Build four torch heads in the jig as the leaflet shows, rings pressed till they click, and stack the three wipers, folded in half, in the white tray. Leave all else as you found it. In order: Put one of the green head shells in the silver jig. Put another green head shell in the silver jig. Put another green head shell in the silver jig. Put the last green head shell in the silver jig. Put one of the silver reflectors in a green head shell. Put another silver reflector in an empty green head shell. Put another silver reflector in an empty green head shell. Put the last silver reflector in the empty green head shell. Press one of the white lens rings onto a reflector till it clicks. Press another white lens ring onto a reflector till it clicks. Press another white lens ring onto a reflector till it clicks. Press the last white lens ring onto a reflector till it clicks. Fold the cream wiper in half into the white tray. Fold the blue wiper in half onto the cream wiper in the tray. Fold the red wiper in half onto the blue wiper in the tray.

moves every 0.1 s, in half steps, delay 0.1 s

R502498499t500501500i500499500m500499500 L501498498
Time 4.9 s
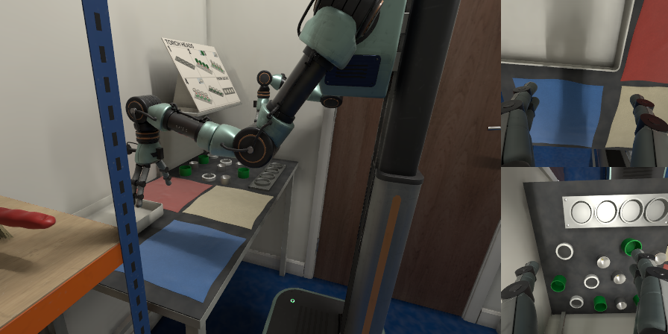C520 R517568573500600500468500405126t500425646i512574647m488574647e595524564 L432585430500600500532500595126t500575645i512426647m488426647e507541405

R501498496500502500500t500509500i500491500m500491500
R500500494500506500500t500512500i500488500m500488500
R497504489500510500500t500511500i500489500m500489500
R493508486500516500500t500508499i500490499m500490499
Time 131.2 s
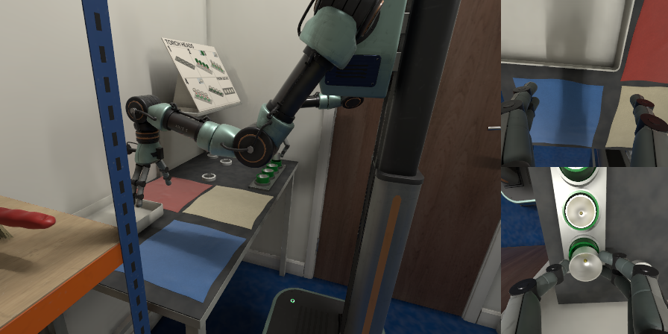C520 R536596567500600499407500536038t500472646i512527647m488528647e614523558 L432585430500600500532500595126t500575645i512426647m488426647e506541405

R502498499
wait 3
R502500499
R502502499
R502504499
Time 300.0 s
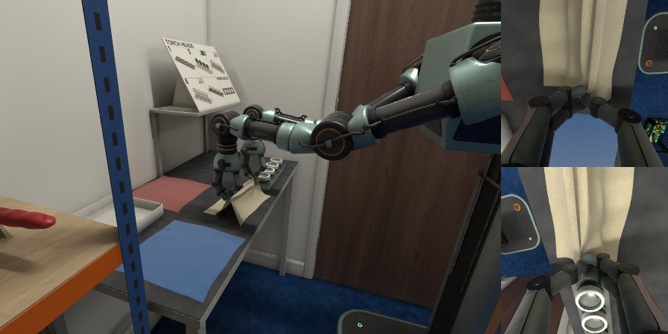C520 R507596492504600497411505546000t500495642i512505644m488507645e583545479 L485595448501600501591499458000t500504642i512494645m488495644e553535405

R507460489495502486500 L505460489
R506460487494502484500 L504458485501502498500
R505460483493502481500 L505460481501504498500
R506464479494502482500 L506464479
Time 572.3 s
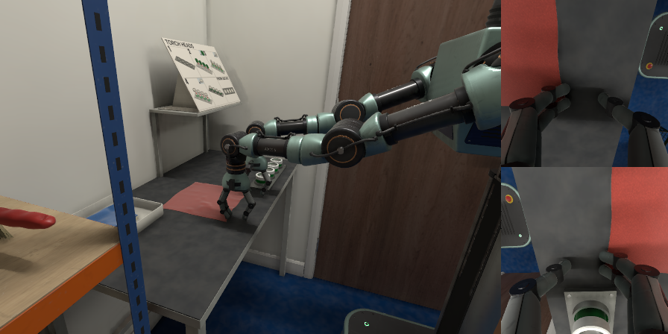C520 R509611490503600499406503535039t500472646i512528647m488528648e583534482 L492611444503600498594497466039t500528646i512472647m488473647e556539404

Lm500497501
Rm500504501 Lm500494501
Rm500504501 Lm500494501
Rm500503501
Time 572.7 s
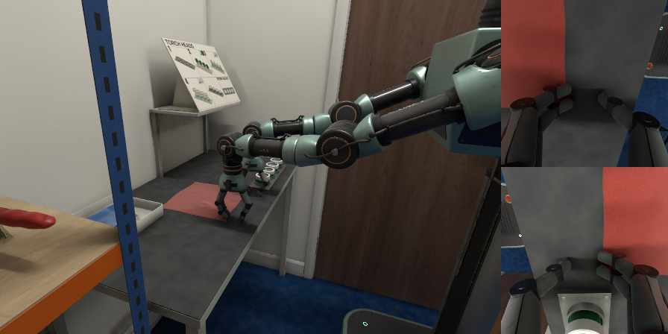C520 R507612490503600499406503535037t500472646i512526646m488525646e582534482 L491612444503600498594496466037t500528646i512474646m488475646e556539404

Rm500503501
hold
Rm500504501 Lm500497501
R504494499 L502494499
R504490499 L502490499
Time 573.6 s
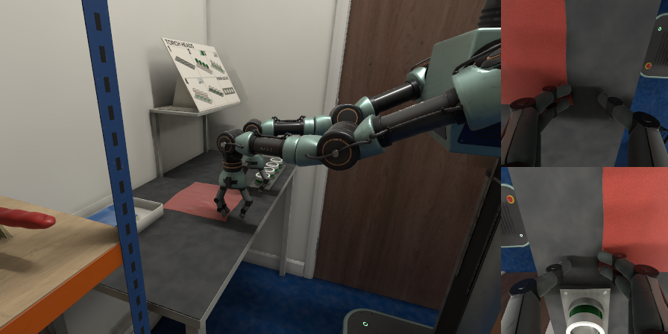C520 R507609490503600499406504535039t500472646i512527646m488529647e584537481 L491609444503600498594496466039t500528646i512473646m488471647e557541404

R506456502 L504456501
R504466501 L502466501
R504478501 L502478499
L502490499
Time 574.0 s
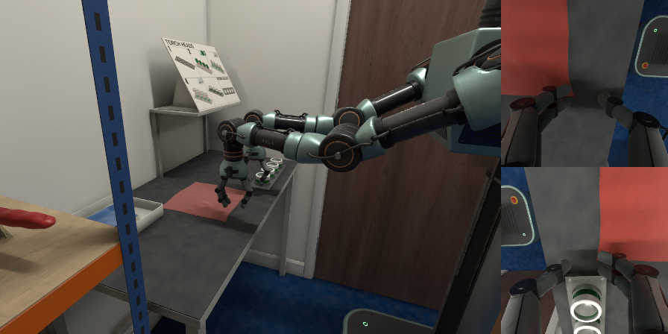C520 R507600491503600499406503535038t500472646i512527646m488527646e585539480 L491600445503600498594496466038t500528646i512473646m488472647e558541405

hold
hold
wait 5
B501500500
B508500500
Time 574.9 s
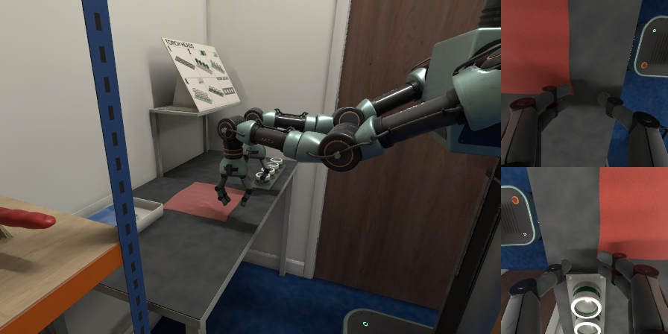C520 R507599491503600499406504535038t500472646i512527646m488527646e585539480 L491599445504600498594496466038t500528646i512473646m488472647e558541405

B521501500
B534501501
B543501501
B549501501
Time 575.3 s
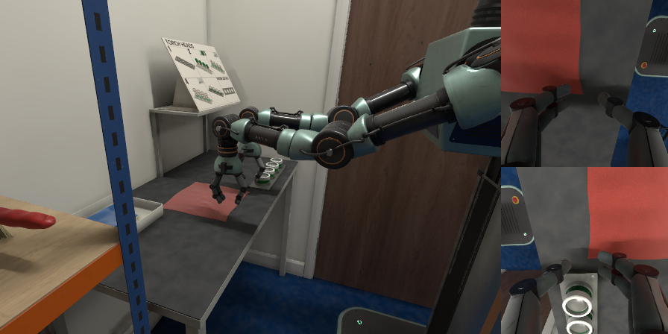C520 R501599493503600499406503535038t500472646i512527646m488527646e577538482 L484599447503600498594496466038t500528646i512473646m488472647e550541407

B548501501
B545501501
B537501501
B526501500
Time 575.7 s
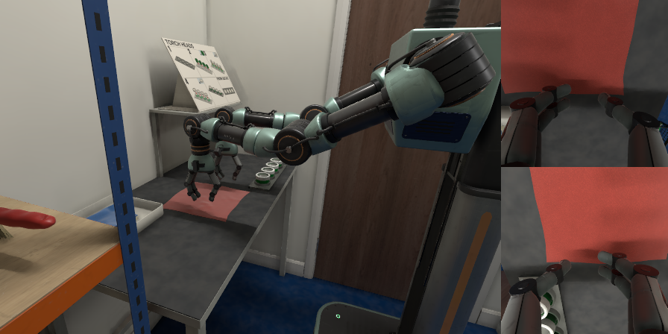C520 R479600500504600499406504534038t500472646i512527646m488527646e557539489 L463600454504600498594496466038t500528646i512473646m488472647e531541414

B513500500
R509494498
hold
hold
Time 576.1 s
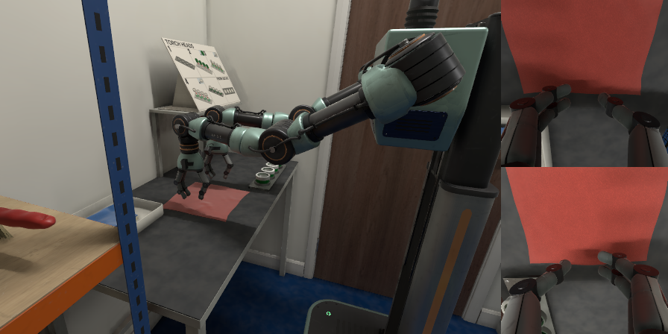C520 R473599502504600499406504534038t500472646i512527646m488527646e551540491 L456600456504600498594496466038t500528646i512473646m488472647e524542416

hold
hold
hold
hold
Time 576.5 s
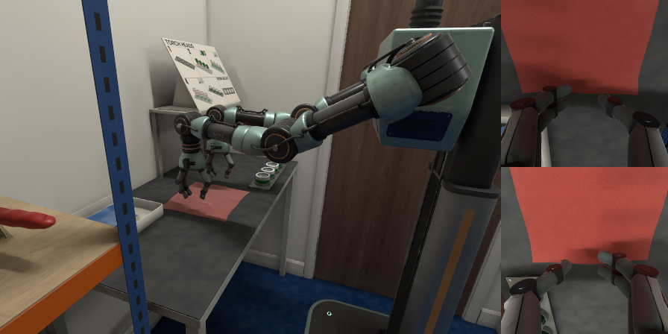C520 R473599502503600499406504534038t500472646i512527646m488527646e551539491 L457600456504600498594496466038t500528646i512473646m488472647e524541416

hold
hold
R502502501t500498500i500502500m500501500 L502502501t500502500i500498500m500499499
R501508502501500502500m500502500 L502508501501500502500
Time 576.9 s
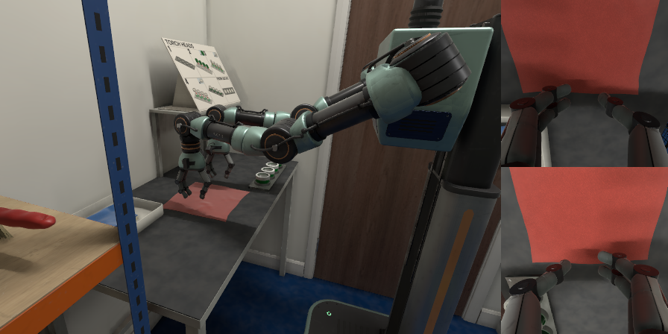C520 R473599502503600499406504534038t500472646i512527646m488527646e551539491 L457599456503600498594496466038t500528646i512473646m488472647e524541416

R503516503 L501514502
R503522503501498504500 L503522505501500504500m500499500
R503524505501498504500 L503522505501500504500
R501522504501500504500 L503524505501498504500
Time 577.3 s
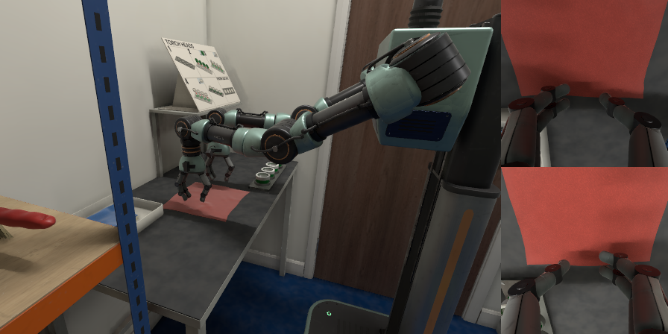C520 R473603503502600500406502534041t500470646i512528646m488529646e551540491 L457603456502600499594498466041t500530646i512471646m488471646e524542416

R501520502501500502500 L501520502
R502516501501500502500 L504516501501500502500
R502514499 L502514499
R504512499 L502510499
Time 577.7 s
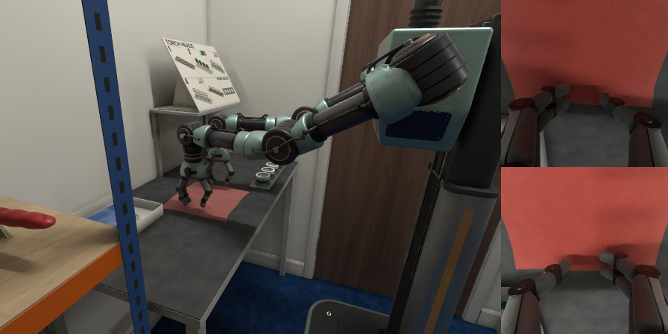C520 R473608503500600500406500534041t500470646i512529646m488529646e552541492 L457608457500600499594500467042t500530646i512471646m488471646e525543416

R504508499 L502506499
L502504499
R502498499
hold
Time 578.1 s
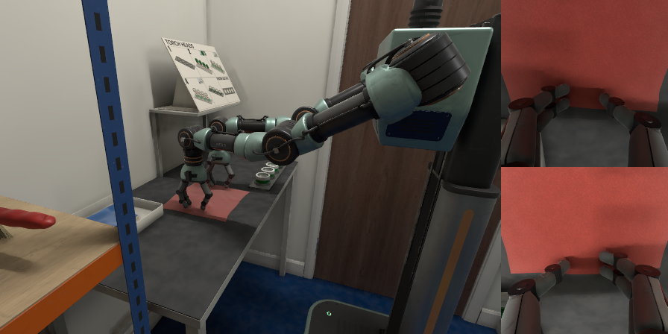C520 R473610503499600500406499534041t500470646i512529646m488529646e552541492 L457610457499600499594500467042t500530646i512471646m488471646e525542416

R504498499
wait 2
L504498499
L504500499
R502500499 L502502499
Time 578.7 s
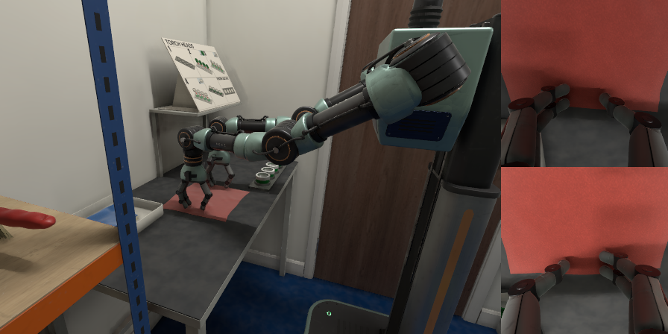C520 R473610503499600500406499534041t500470646i512529646m488529646e552541492 L456610457499600499594501467042t500530646i512471646m488471646e525542416

R502504499 L502502499
hold
R504502501 L504502499
R504502501 L504502499
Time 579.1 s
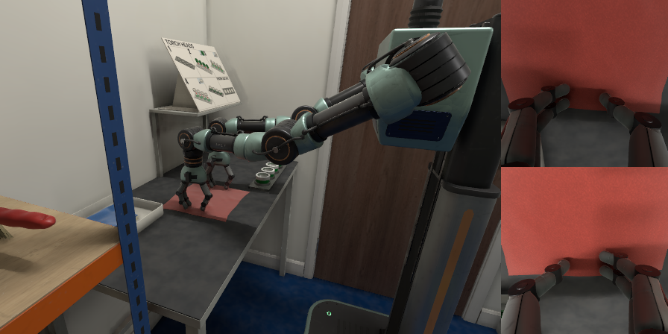C520 R473611503499600500406499534041t500470646i512529646m488529646e552540492 L456611457499600500594501467042t500530646i512471646m488471646e525542416

R504502499 L502502499
R504500499
R504500499 L503500497
hold
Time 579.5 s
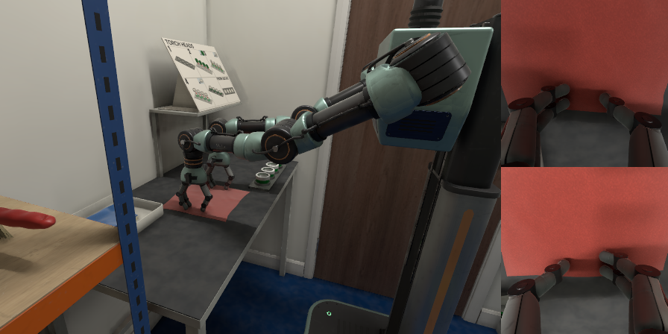C520 R473612503499600500406499534041t500470646i512529646m488529646e551540492 L456612458499600500594501467042t500530646i512471646m488471646e524542416

hold
Rt500504500i500496500m500496500 Lt500496500i500504500m500504500
Rt500505500i500490500m500490500 Lt500495500i500510500m500510500
Ri500495500 Lt500495500i500506500
Rt500506499i500495500m500495500 Lt500494500i500505500m500505500
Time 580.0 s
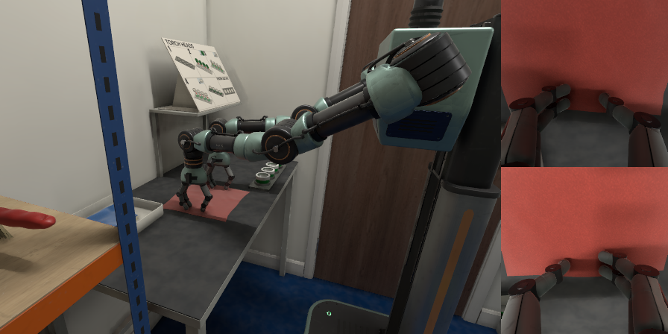C520 R473612503499600500406499534038t500471646i512526646m488527646e551540492 L457612457499600500594501467038t500528646i512474646m488473647e524542416

Rt500506499i500497500m500496500 Lt500494500i500504500m500504500
Lt500494500
Rt500505500 Lt500493498i500504499m500506499
Rt500510497i500492498m500492498 Lt500482493i500512496m500514496
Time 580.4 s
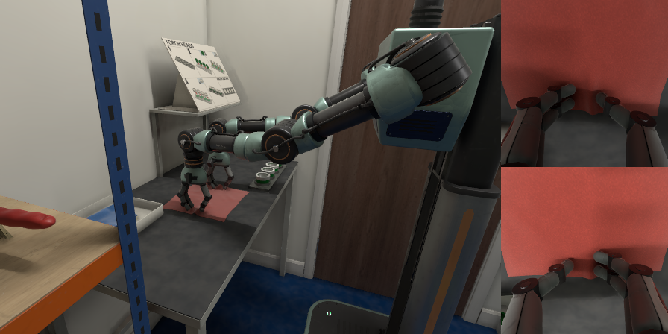C520 R473612503499600500406499534027t500476645i512521647m488521647e551540492 L457612457499600499594500467028t500525646i512480646m488479647e524542416

Rt500519493i500485495m500484495 Lt500475489i500517493m500519493
Rt500521491i500483494m500482494 Lt500484494i500512496m500513496
Rt500511496i500490497m500488497 Lt500496500i500504500m500505499
Rt500487506i500511504m500510504 Lt500503503i500499502m500499502
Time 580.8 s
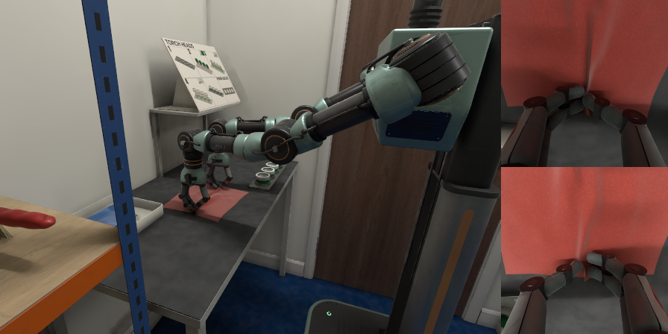C520 R473612504499600500406499534000t500493640i512509643m488509643e551540492 L456613457499600499594500467000t500505639i512493642m488493642e524542416

Rt500481508i500515505m500516505 Lt500505504i500498502m500498502
Rt500480507i500513504 Lt500505503i500498502
Rt500492502m500508501
Rm500505501 Lt500503501m500498501
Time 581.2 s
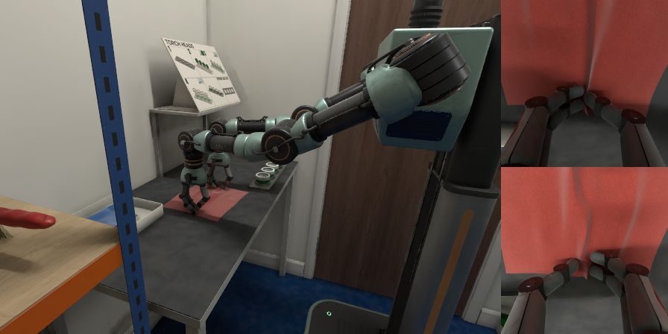C520 R473612504499600501406499534019t500481645i512518646m488517646e551540492 L457612457499600499594501467001t500509643i512491644m488492645e524542416

Lt500510503i500491502m500489502
Lt500509502i500489502
Lt500508502
Li500492501m500494501
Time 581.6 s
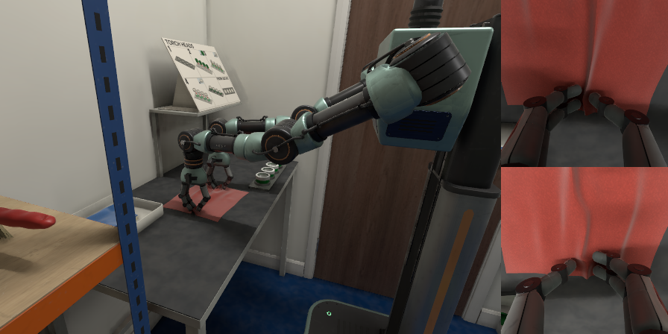C520 R473612503499600501406499534023t500479645i512519647m488519647e551540492 L457612457499600500594501467014t500517645i512486646m488486646e524542416

Li500494501m500495501
Lt500501500
Li500496501
Lt500501500
R504500499499500498500t500499501 L502500499499500502500
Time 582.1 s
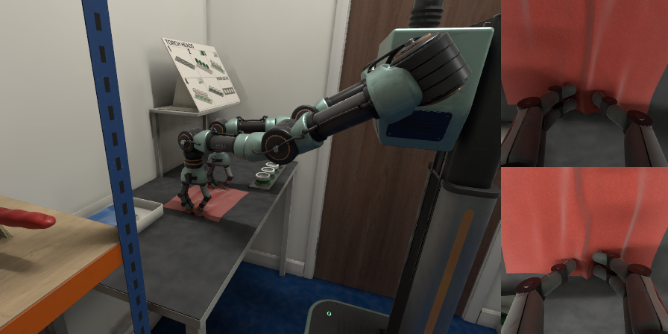C520 R473612503499600501406499534023t500479645i512519647m488520647e551540492 L457612457499600500594501467022t500520646i512480647m488481646e524542416

Rm500501501 L502500499501500504500
R502500499499500496500i500499500 L502498499503500505500
R504500499499500496500
L498500499501500502500i500501500m500501500
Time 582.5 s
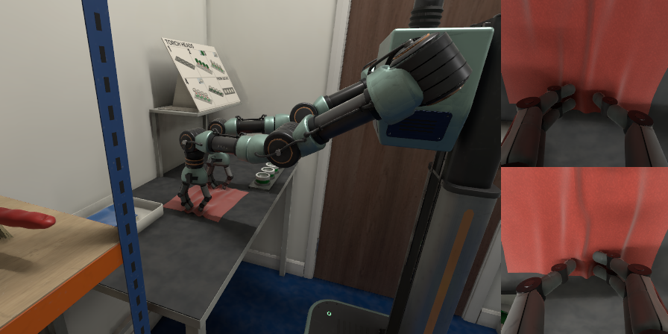C520 R473612503501600500406501534023t500479646i512520647m488520647e549537493 L457612457497600501594503467024t500520645i512478647m488479647e526544416

R509500498t500501499 L493498502i500502500
R509500496 L493500502499500502500t500499500
R509502496 L493500502t500498500i500502500m500501500
R509502496m500499500 L494500500i500501500
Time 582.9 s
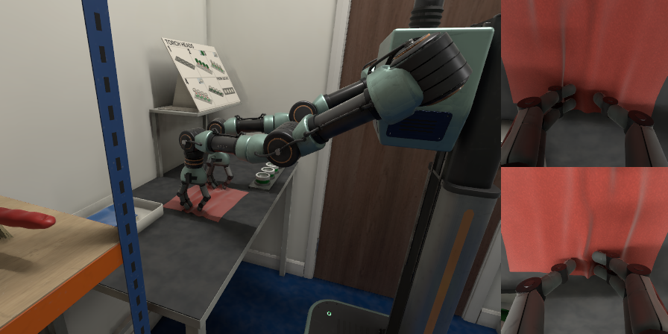C520 R473612503502600500406502534023t500479646i512519647m488521647e550537493 L455612458496600501594504467023t500521646i512481647m488481647e525543416

R509502496 L494500500499500498500
R509504498499500502500m500497499 L496502499499500496500i500499500
R509504498501500504500m500496499 L501502498500500494500i500498500m500497501
Rm500495499 L502502499499500496500
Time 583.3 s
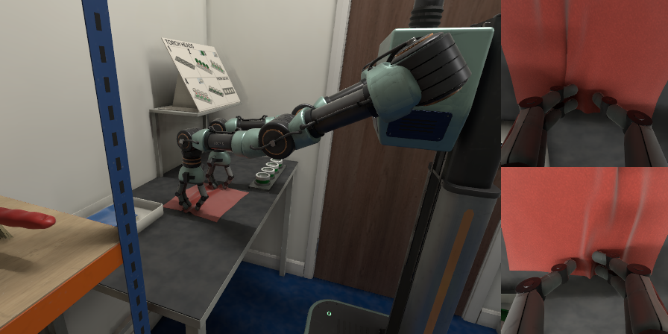C520 R473612503501600500406500534024t500480645i512519647m488522647e551540492 L454612458497600500594503467020t500520646i512482647m488482646e522538417

R507502498499500502500 L503500497499500498500m500498500
Rm500494499
Rm500494499
Rm500494499 L505500497m500498501
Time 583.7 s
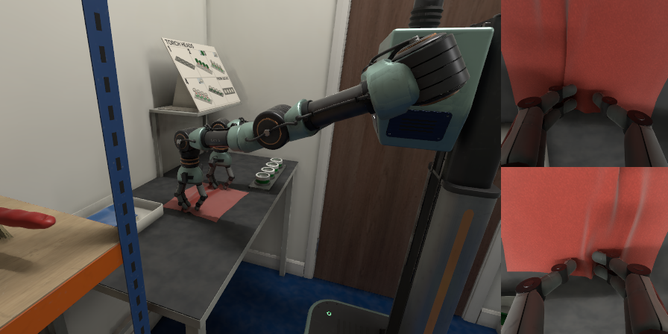C520 R474612503498600501406498534023t500480645i512519647m488521647e553544491 L453612458499600499594500467022t500520646i512481646m488481646e519533417

hold
Rm500496499
hold
Rm500498499
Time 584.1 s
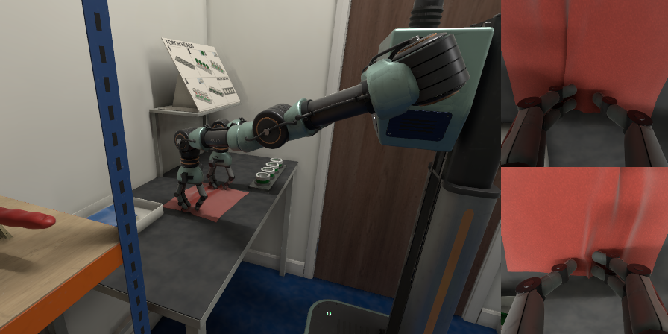C520 R474612503498600500406498534020t500480645i512519647m488516646e553543491 L453612458499600499594500467022t500520646i512481646m488481646e519532417

Rt500499501 Lt500500499i500499501m500498501
Rt500504501i500495500m500496501
Rm500497501
Rt500505500i500495500m500497501
Rt500506500i500494500m500495500 Lt500500501
Rt500506500i500495500m500495500
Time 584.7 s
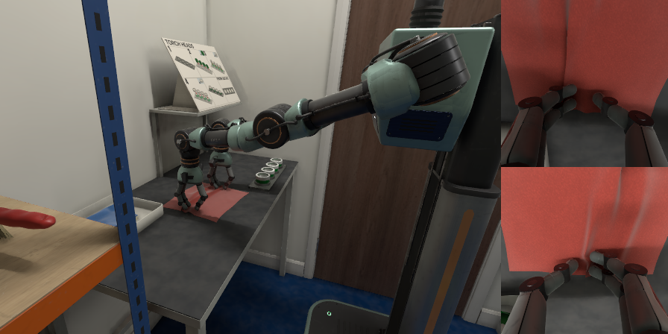C520 R474612503499600500406499534014t500483646i512515647m488513647e553543491 L454612458499600500594501467022t500520645i512481647m488481647e519532417

Rt500501500i500494500m500494500
Rt500501499i500494500m500494500
Ri500494500m500494500
R500504500i500494500m500494500 Li500499500
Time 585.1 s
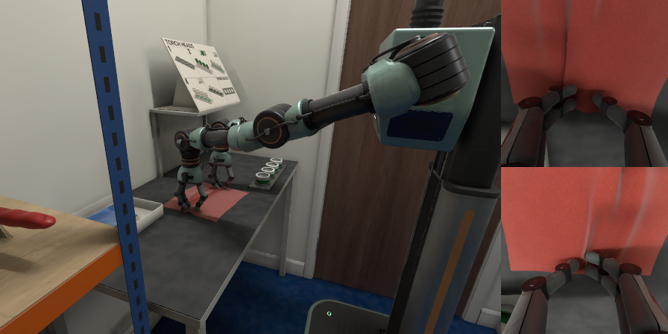C520 R474612503499600500406499534008t500483646i512509647m488508647e553543491 L454612458499600500594501467022t500520646i512481647m488481647e519532417

Ri500494499m500493499
Ri500494499m500497499
Rt500513495i500491495m500490495
Rt500523489i500484491m500482490 Lm500497501
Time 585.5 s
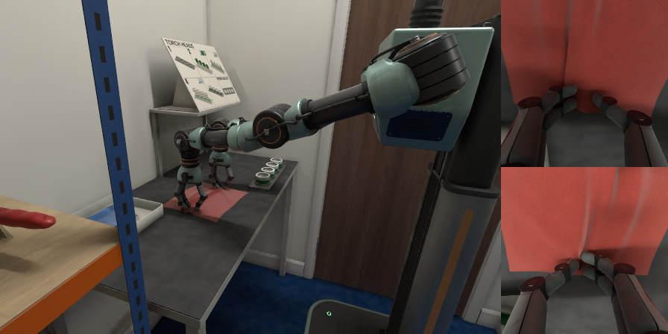C520 R474612503498600501406498534003t500484646i512503647m488505647e553543491 L453612458499600500594501467022t500520646i512481647m488481647e519532417

Rt500530483i500479487m500477486
Ri500482489m500479488 Lt500500499
Rt500525485
hold
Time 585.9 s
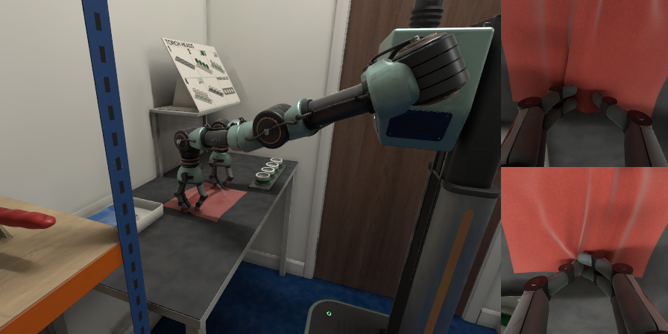C520 R474612503498600500406498534000t500490643i512499644m488502645e553543491 L453612458499600500594501467022t500520645i512481646m488481647e519532417

R504500499
R504496499 L507496498
R502492499 L507492496t500500501
R502486499m500479488 L507486496
R504482499i500485491 L507480496
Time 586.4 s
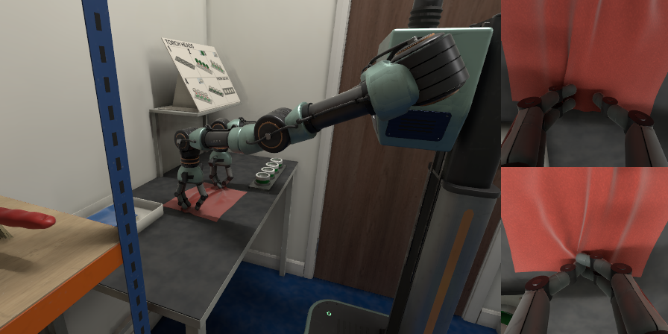C520 R474611503499600500406499534000t500496641i512495642m488501646e554544491 L454612458500600499594500467023t500520645i512481647m488479647e520535417

R504482499t500517490m500479488 L509480496i500501500m500501499
R504484499 L507482498m500502499
R502486501 L507486498
R502490499t500518489
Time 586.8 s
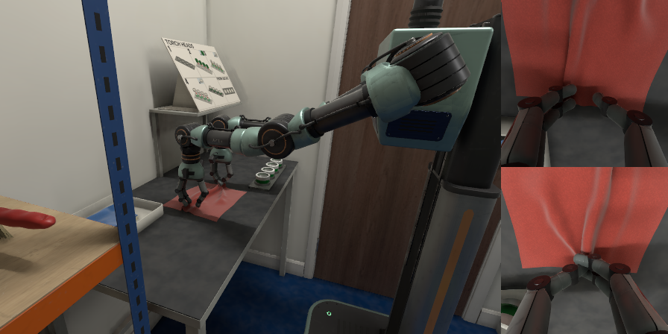C520 R474608503499600500406499534000t500497641i512494642m488500646e554544490 L454608458499600500594500467023t500520646i512481647m488480647e522538417

Ri500487493
Rm500479487
R502498501 L502496499
Ri500487492
hold
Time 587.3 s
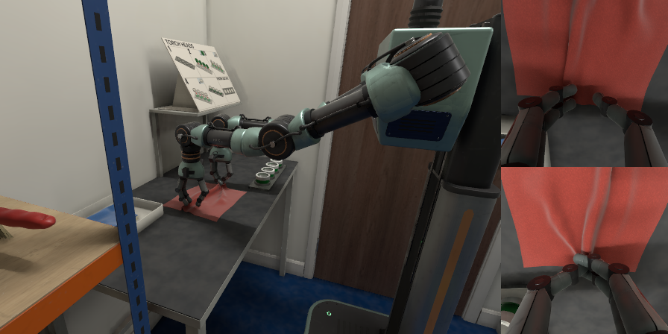C520 R474607503499600500406499534000t500497641i512493642m488500646e554544490 L455608458500600499594500467022t500520646i512481647m488480647e523539417

Lt500502500i500498500m500498500
Rt500506499i500501501m500493497 Lt500510500i500489500m500490500
Rt500470512i500537511m500533508 Lt500519500i500481500m500482500
Rt500435506i500571507m500562504 Lt500525500i500475500m500475500
Rt500437505m500570500 Lt500527500i500472500m500472500
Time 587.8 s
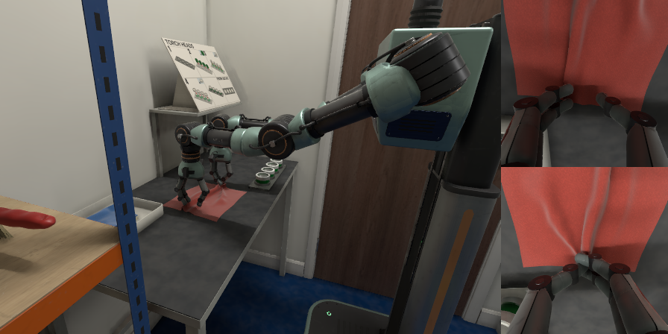C520 R474607503499600500406499534000t500496643i512498645m488502647e554544490 L455608458500600499594500467038t500528646i512473647m488473647e522539417

Rt500453495i500547497 Lt500525500i500471500m500471500
Rt500477494i500527493m500526493 Lt500528499i500475500m500476500
Rt500487496 Lt500520500i500481500m500481500
Li500487499m500487499
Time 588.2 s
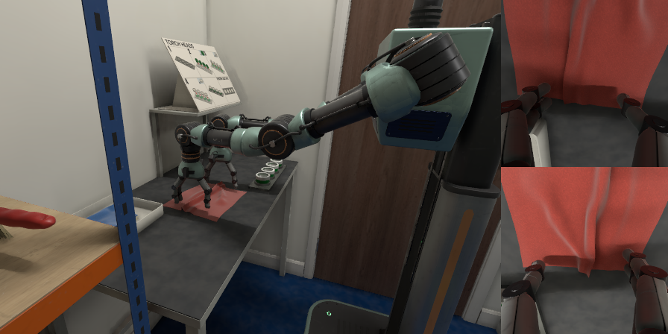C520 R474607503499600500406499534120t500430647i512565650m488569648e554544490 L455608458500600499594500467102t500560647i512440648m488440647e522539417

Lt500507499i500492499m500491499
Rt500501500 Lt500505499
Rm500501500 Lt500503499m500498500
Lt500501500
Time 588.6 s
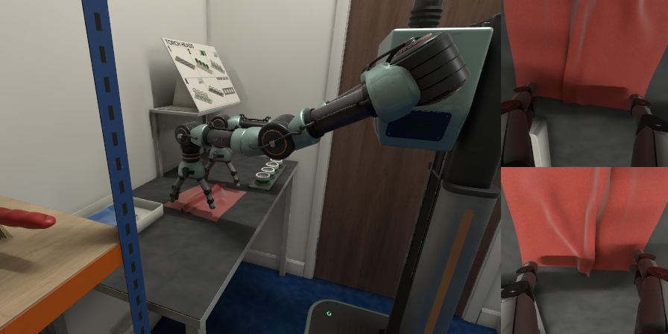C520 R474607503499600500406499534126t500424645i512574647m488573646e554544490 L455608458500600499594500467126t500574646i512427647m488426646e522539417

R502496499
L504496499
R502496499 L504494499
R502496499 L503494497
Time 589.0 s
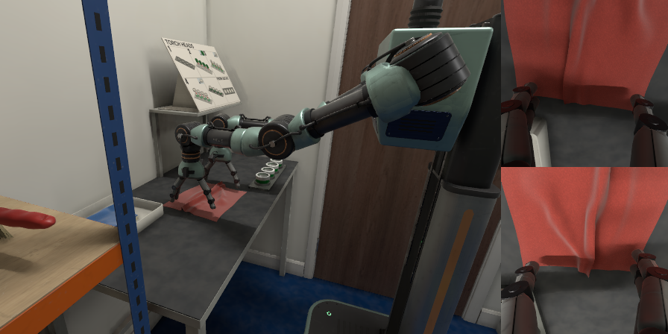C520 R474607503499600500406499534126t500425646i512574646m488574646e554544490 L455607458500600500594500467126t500576646i512426646m488426647e523539417

R502494501499500504500 L501496496504500501500
R500494500496500507500 L501496496507500504500
R500496500493500511500 L501496496507500506500
R500496500493500512500 L499496496509500506500
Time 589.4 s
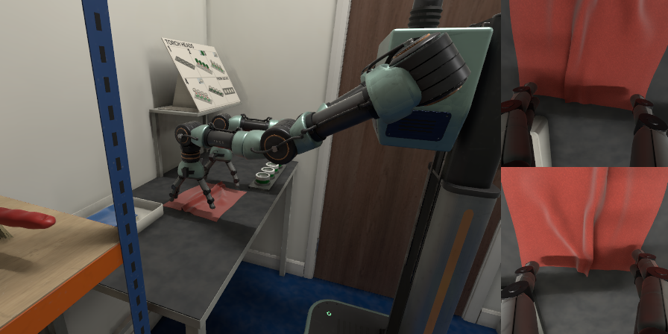C520 R473606503495600498406496534126t500425646i512574646m488574646e555546490 L454607458498600503594503467126t500575646i512426646m488426647e524542416

R498498501495500511500 L497496497509498506500
R498498501495500511500 L499496498509498506500
R498496501493502511500 L499496498511500507500
R498496499493502511500 L499498496511500507500
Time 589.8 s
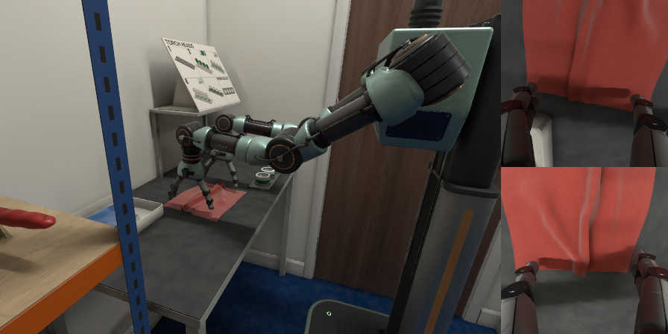C520 R472606503487599493407490534126t500425646i512574646m488574646e558550491 L453606458493599509594510468126t500575646i512426646m488426647e527547414

R498496499493500511500 L499498498509500506500
R498500499495500509500 L499498498505500505500
R500504500 L499502498503500503500
R500504500 L501504498
